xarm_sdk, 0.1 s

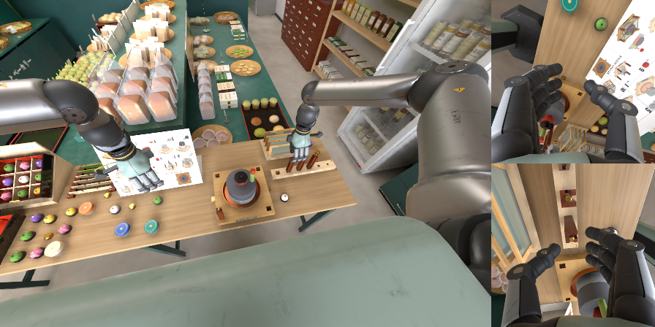R 537 -332 177, -9 0 -100, -100 -1 9, 36, tips 0 -28 145, 23 26 146, 0 26 146, -23 26 146. L 447 250 307, -1 0 -100, 94 34 -1, 31, tips 0 25 145, 23 -24 146, 0 -24 146, -23 -23 146. Base. Camera 126 -14 805, 54 -11 -84, -19 -98 0
right.set_servo_cartesian([537.0, -331.6, 176.9, 174.8, -0.1, -89.2])
right.set_gripper_position(244)
right.move_thumb(0.0, -27.7, 145.1)
right.move_index(23.0, 25.7, 146.3)
right.move_middle(0.0, 26.1, 146.4)
right.move_ring(-23.0, 25.9, 146.5)
left.set_servo_cartesian([446.7, 250.4, 307.2, -179.4, 0.1, 110.0])
left.set_gripper_position(210)
left.move_thumb(0.0, 25.0, 144.9)
left.move_index(23.0, -23.6, 146.4)
left.move_middle(0.0, -23.8, 146.4)
left.move_ring(-23.0, -23.4, 146.3)
base.move(0.0, 0.0, 0.0)

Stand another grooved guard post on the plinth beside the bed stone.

right.set_servo_cartesian([538.7, -334.2, 176.4, 174.7, -0.2, -89.6])
right.set_gripper_position(245)
right.move_thumb(0.0, -27.4, 145.0)
right.move_index(23.0, 25.2, 146.2)
right.move_middle(0.0, 26.5, 146.2)
right.move_ring(-23.0, 25.1, 146.4)
left.set_servo_cartesian([446.5, 250.4, 307.3, -179.4, 0.1, 110.0])
left.set_gripper_position(212)
left.move_thumb(0.0, 25.2, 144.9)
left.move_index(23.0, -23.7, 146.3)
left.move_middle(0.0, -23.9, 146.3)
left.move_ring(-23.0, -22.8, 146.6)
